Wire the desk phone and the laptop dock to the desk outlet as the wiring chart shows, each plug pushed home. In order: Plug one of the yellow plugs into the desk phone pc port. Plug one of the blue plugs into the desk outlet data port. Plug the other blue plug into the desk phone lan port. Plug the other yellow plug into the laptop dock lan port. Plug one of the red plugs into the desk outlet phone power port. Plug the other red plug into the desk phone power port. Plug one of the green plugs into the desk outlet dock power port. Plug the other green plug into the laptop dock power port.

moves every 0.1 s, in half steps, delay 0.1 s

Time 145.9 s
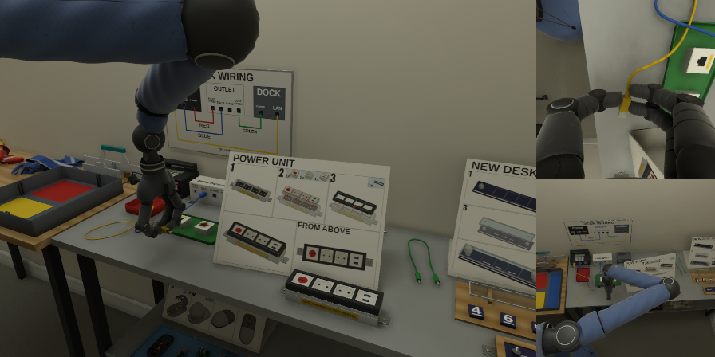C522 R431630481501600502544498590006t500485657i515513659m485514659e482499396

R514478539503464500500t500512493
R516482541504462499500
R516486538504462499500
R517488537503464500500e500494508
R517490537503464500500e500490511
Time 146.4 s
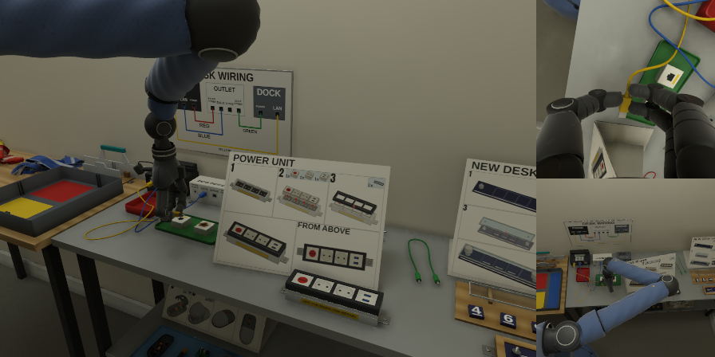C522 R436626492500600505511495599006t500485658i515513659m485514660e482497400

R516490538506462500500e500492508
R517492537506462500500
R517492537503464500500
R517492537503464500500
R519490538504464501500
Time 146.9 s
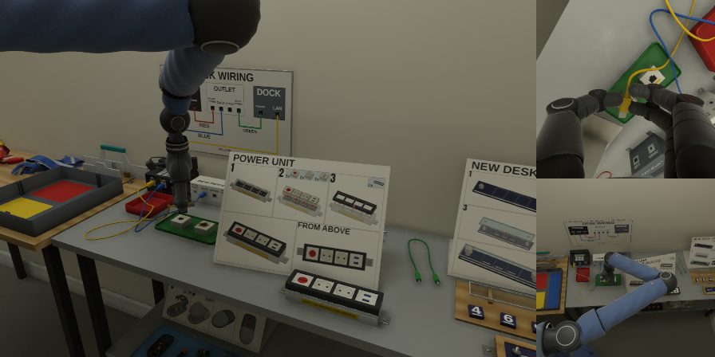C522 R441624502497600507476492597006t500485658i515513659m485514660e482495405

R519492538504464501500
R517492537504464501500e499490521
R520494537504462501500e497488525
R523494537504462501500e496498527
R524496535501464501500
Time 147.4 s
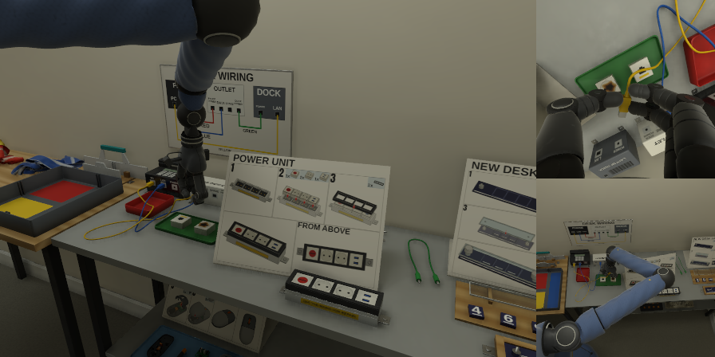C522 R447623512492599508444489582006t500485658i515513659m485514660e482492410

R526494537501464501500
R530498535501464501500
R533500535503464503500
R538504535503462503500
R544506532501462501500e495496542
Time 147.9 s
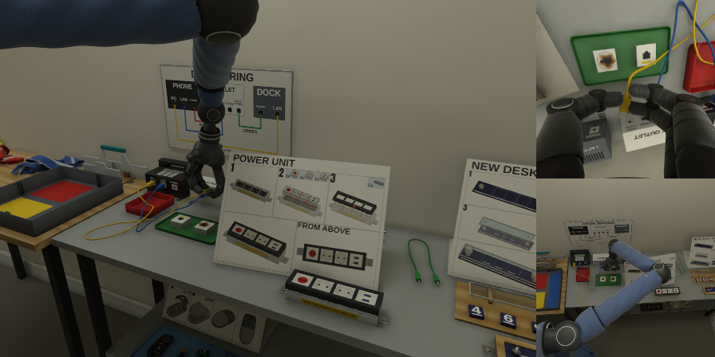C522 R456624522486599506420485558006t500485658i515513659m485514660e481492419

R555510529501464501500e492494548
R569514521501466501500
R583520501501472501500
R592524484503480500500
R590524471501490499500
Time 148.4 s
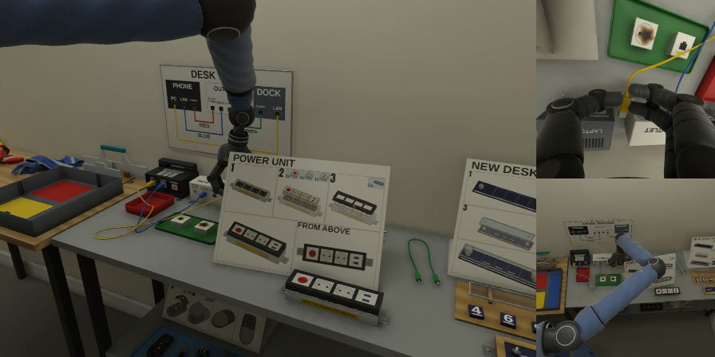C522 R475629527482598502406483531006t500485658i515513659m485514660e480491428

R580524464e504530487
R566524467e503532489
R555524470
R539524480
R525522486
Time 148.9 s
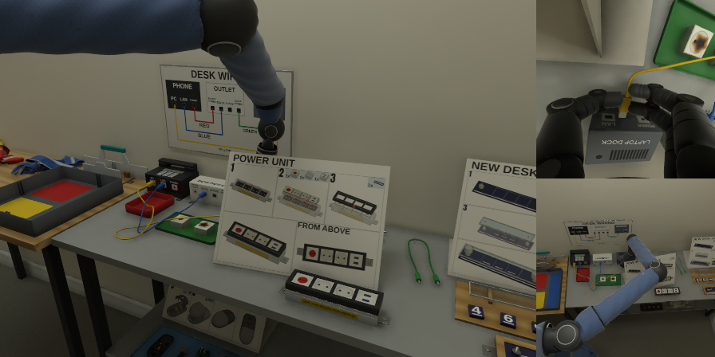C522 R494636518482598502406483528006t500485658i515513659m485514660e481497425

R513514493
R504504496
hold
hold
hold
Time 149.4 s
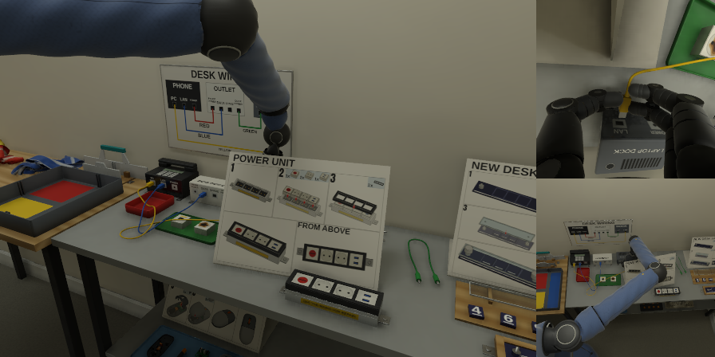C522 R497639517483599502406483528006t500485658i515513659m485514660e481499425

hold
R501498507500498503500
R504500516500498506500
R503498514
R500498506
R497496500
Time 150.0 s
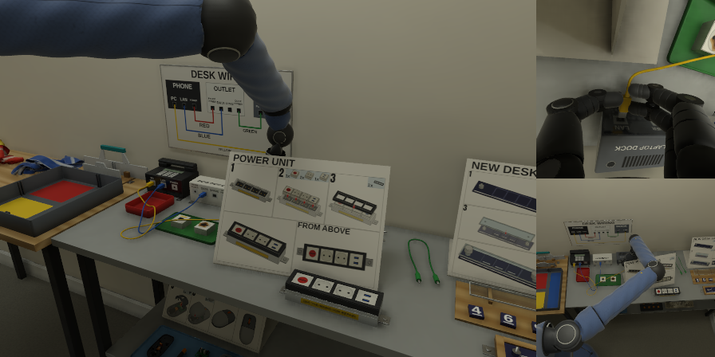C522 R498640519480598502406481527006t500485658i515513659m485514660e480499428

hold
hold
hold
R499498501500502500500
R500498506
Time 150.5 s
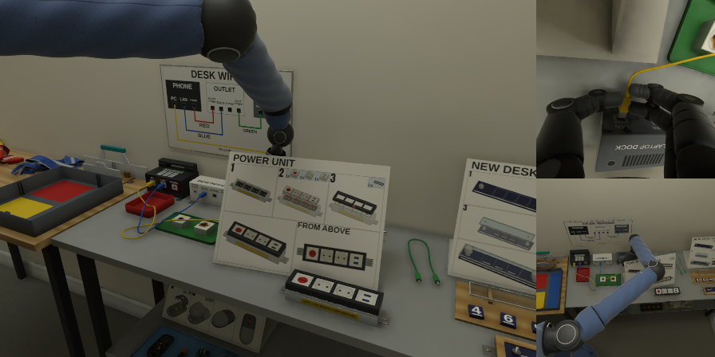C522 R498640520480598502406481527006t500485658i515513659m485514660e480499428

R500498506501502501500
R501496507t500511494i500491495
R503496506t500509496i500493497m500492497
R501496507
Rt500509495i500492496m500491496
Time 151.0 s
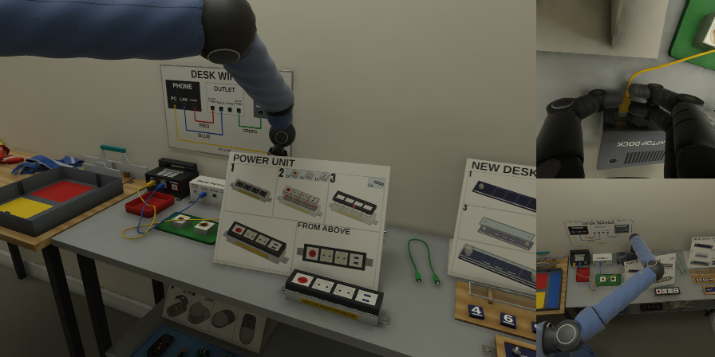C522 R499640521480598503406480529006t500485658i515513659m485515660e480500430

Rt500511494i500491495m500489495
Rt500512493i500489494m500488494
Rt500513492
hold
Rm500488494
hold
R499496501499500499500
R499494504496500501500
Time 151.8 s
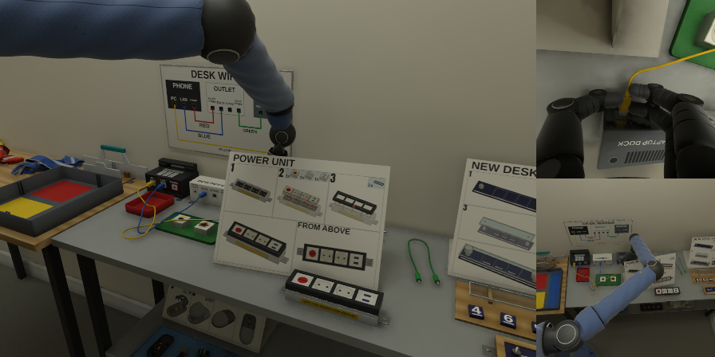C522 R499640522480598503406480529006t500485658i515513660m485515660e480500430

R501494507
R501498510506500497500
R501498510510500493500
R504496510503500497500
R504494513497500503500
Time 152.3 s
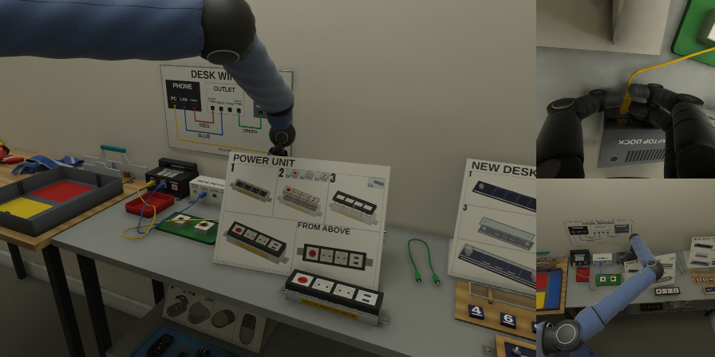C522 R500640523481598504406481528006t500486658i515513660m485515660e480501429

R503494517
hold
hold
hold
R499496504
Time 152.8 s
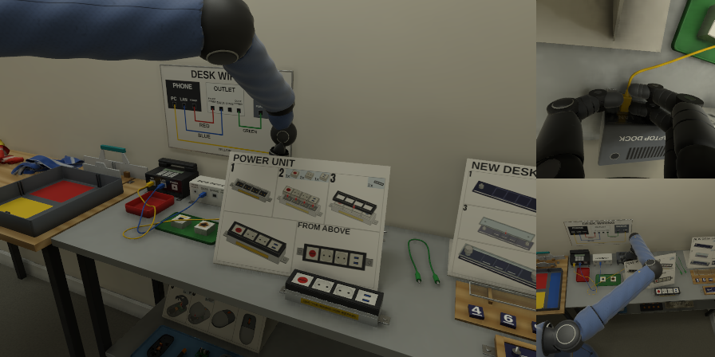C522 R500640524480598503406480529006t500486658i515513660m485515660e479501432

R499496501
R496494499
R496494499
R496496499
hold
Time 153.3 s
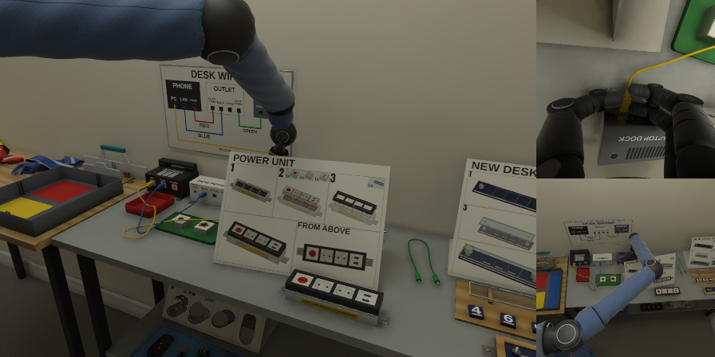C522 R500640524480598503406480529006t500485658i515513660m485514660e479501432

hold
R497496500
R499496501
Rt500508495i500493496m500492496
Rt500501499i500500499m500499499
Rt500495501i500505500m500503500
Rt500495501i500506501m500504500
Rt500495501i500505501m500504500
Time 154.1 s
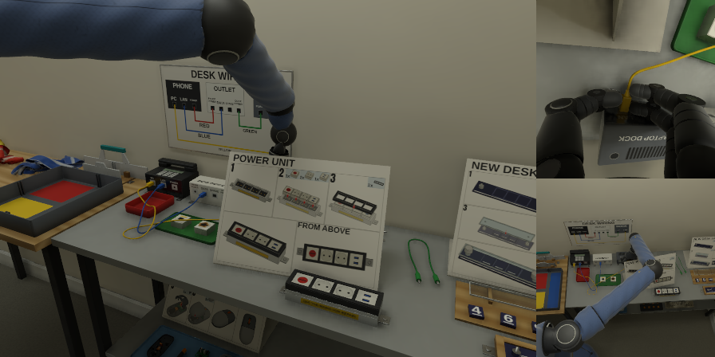C522 R500640524480598503406480529011t500483658i515515660m485516660e479501432

hold
Rt500499500i500501500
Rm500502500
Rt500501500
R497494500
R496482496
R494472494499500499500
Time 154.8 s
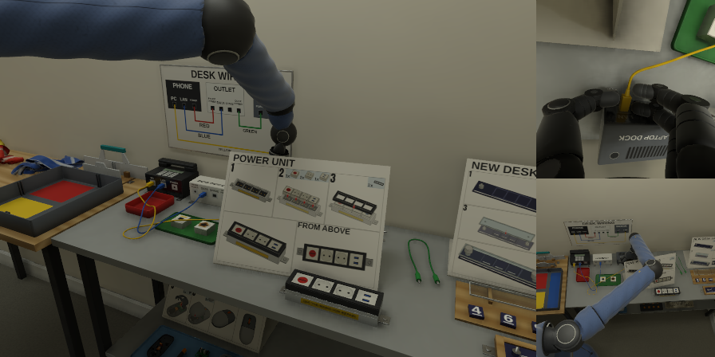C522 R500640524480598503406480528017t500480659i515519660m485520660e479501432

R494466492499500493500m500499500e501482496
R491468489498500487500e501478493
R491468489497500486500
R491472492497500486500m500499500
R493484493
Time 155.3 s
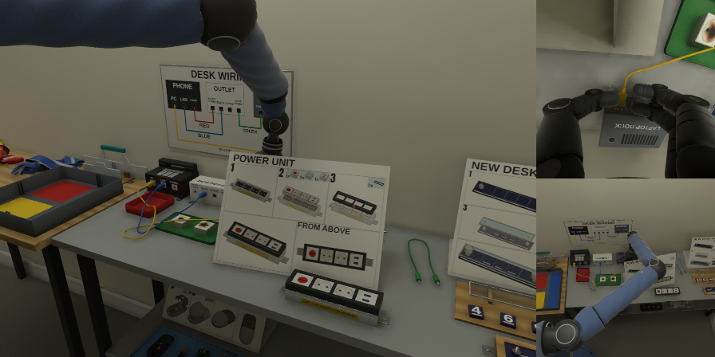C522 R499632522489599502405489529017t500480659i515519660m485519660e480495427

R497488497499500496500i500499500
R499494499
hold
hold
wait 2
R500470503501506496500
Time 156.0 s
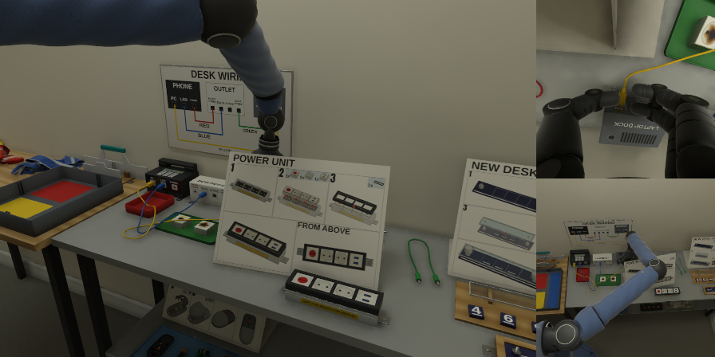C522 R499631521492600501405492529016t500480659i515518660m485519660e480494426

R504442507500516492500
R504424507499524490500
R503422508497528492500
R504428507497532494500e497476509
R504436504497534497500
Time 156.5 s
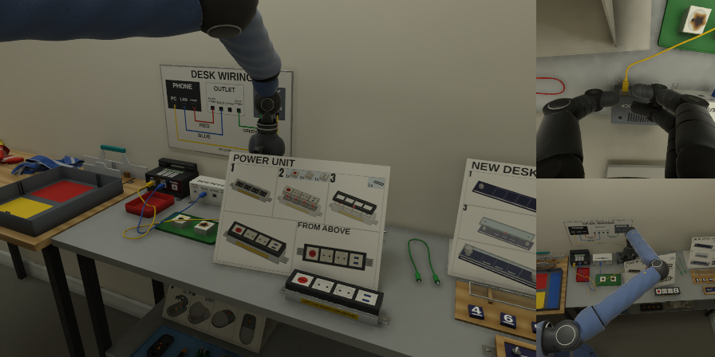C522 R501617523498600501410498544016t500480659i515518660m485519660e481489423

R504436501499538499500
R504432501499544499500
R503422500499552501500e499478499
R504414501499558501500e496460504
R504412501499558501500e492442511
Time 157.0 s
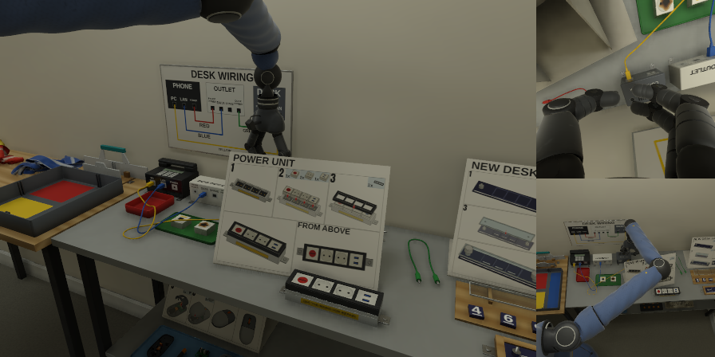C522 R503599524500600501434499575016t500480659i515518660m485519660e481483421

R503418503500556500500e492448511
R504424501499550499500e493464510
R503434500497544500500e493470513
R501448501499536501500e492466514
R500458500499528501500e493472510
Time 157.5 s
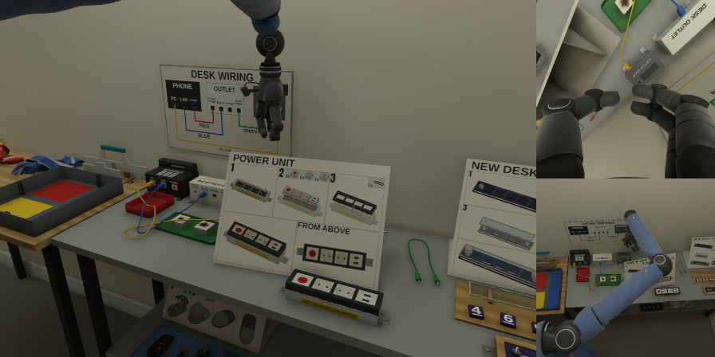C522 R504578525500600501478499598016t500480659i515518660m485519660e479470420

R499472499500516500500
R499488499500506500500
hold
hold
hold
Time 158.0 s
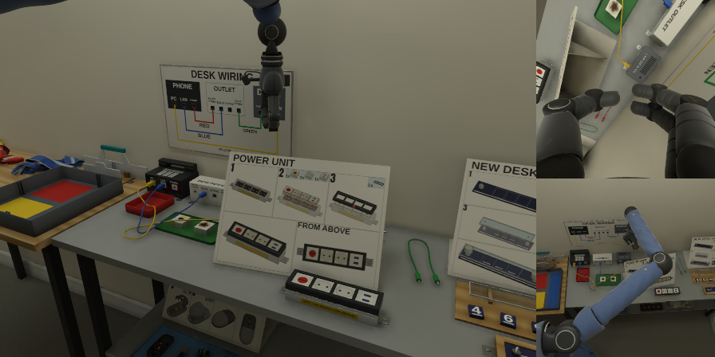C522 R505573525500600500492499600016t500480659i515518660m485519660e478466421

B500498500
B500493500
B500487500
R500498497 B500482500
B500478500
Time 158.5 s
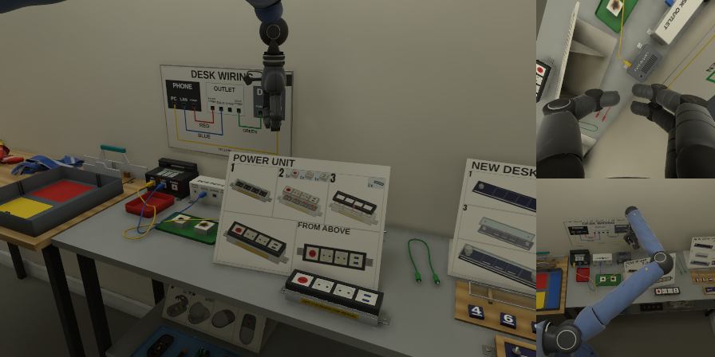C522 R508573523500600500492500600016t500480659i515518660m485519660e483466418

B500474500
B500469499
B500465499
B500462500
B500460500
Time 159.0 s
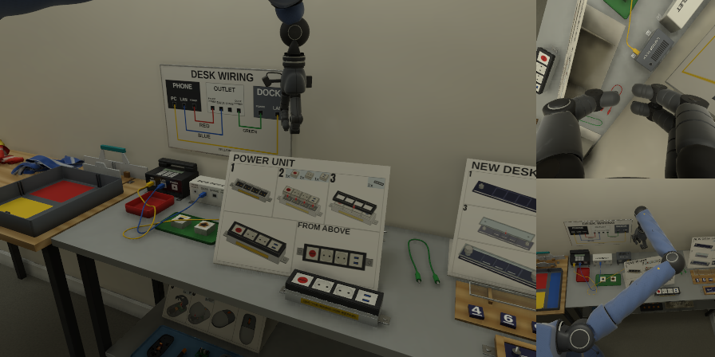C522 R521573517500600500492500600016t500480659i515518660m485519660e494466413

B499458499
B499456499
B500456499
B500457499
B500457500
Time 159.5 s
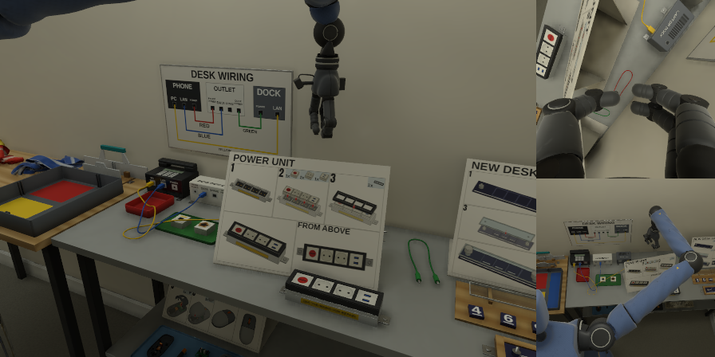C522 R542573506500600501492499600016t500480659i515518660m485519660e515466402

B500458500
B500461499
B500464499
B500467500
B500470500
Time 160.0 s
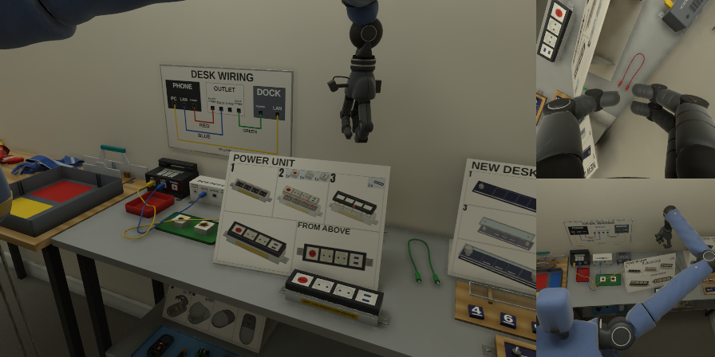C522 R562573496500600500492500600016t500480659i515518660m485519660e534466393

B500475499
B500480499
B500484500
B500489500
hold
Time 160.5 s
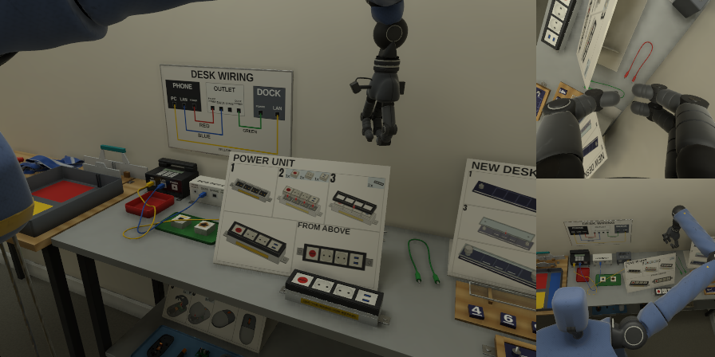C522 R574573491500600500492499600016t500480659i515518660m485519660e546466387

hold
hold
hold
hold
R506522503500496500500
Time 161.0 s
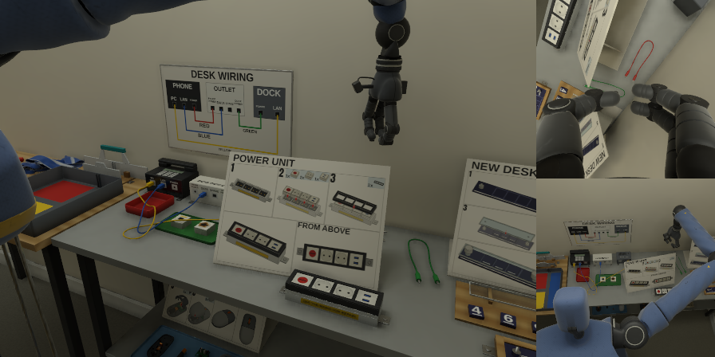C522 R574573490500600500492500600016t500480659i515518660m485519660e547466386

R509548511500492500500
R510570515500490500500
R510578515501492499500e502536535
R509588511501500499500e500536534
R506592506501508499500
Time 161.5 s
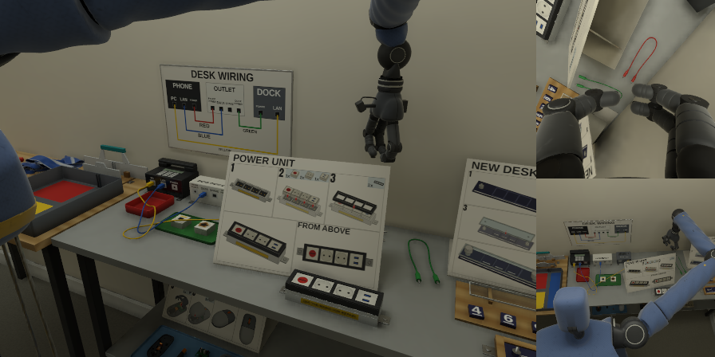C522 R578590494499600500486500599016t500480659i515518660m485519660e547473394

R503596500501516499500
R501594499501522499500
R500594500501528499500
R501592501501534499500e499556527
R501586501501536499500e499552524
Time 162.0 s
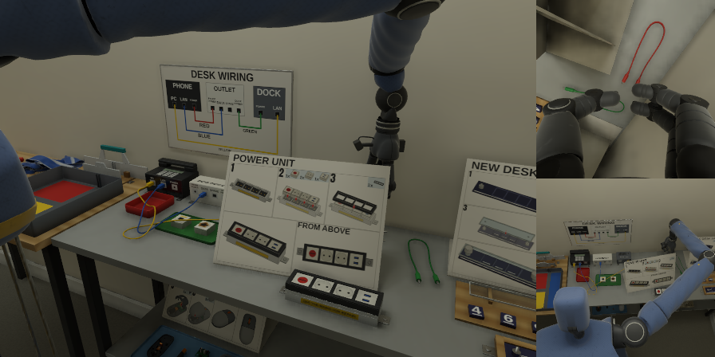C522 R579614494499600499503501600016t500480659i515518660m485519660e547484399

R499578501501536499500e497554523
R497568500501534499500e496550521
R500556500501528499500
R500542500501522499500
R499534499501518499500
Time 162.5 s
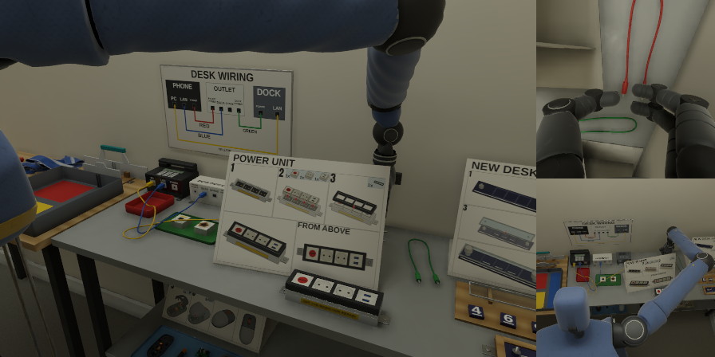C522 R580635495500600499533501594016t500480659i515518660m485519660e547496404

R499516499
R499506499501504499500
hold
R496496499
hold
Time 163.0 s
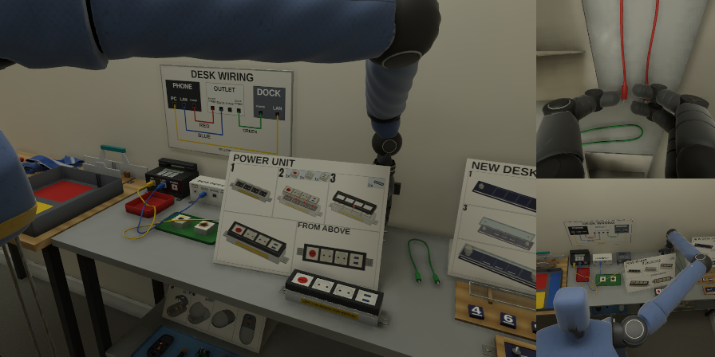C522 R580640495500600500542500591016t500480659i515518660m485519660e546500405

hold
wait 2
R499496499
R500496497
hold
hold
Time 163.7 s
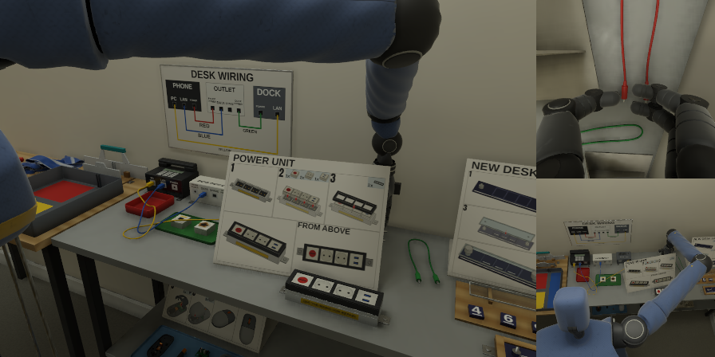C522 R580640495500600500541500591016t500480659i515518660m485519660e546500404

hold
R489514500509500503500t500501500m500499500
R483530500517500506500
R487530496514500503500
R491518494507500501500
R489512492
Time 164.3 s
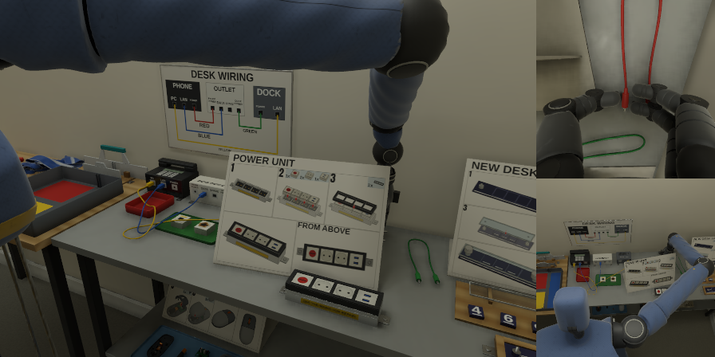C522 R578645495498600507541494591015t500481659i515518660m485518660e548503399

R491508489
R494502492
hold
hold
Rt500504500i500496500m500496500
